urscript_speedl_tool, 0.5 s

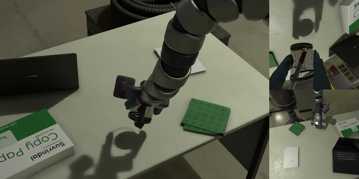R 8 1003 1039, -29 77 56, -95 -30 -8, 85. Camera 1127, 1 67 74, 100 -2 0

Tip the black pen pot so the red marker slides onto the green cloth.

speedl(in_tool([-0.086, -0.142, -0.005, 0.13, 0.35, 0.61]), a=5)
rq_move(89)
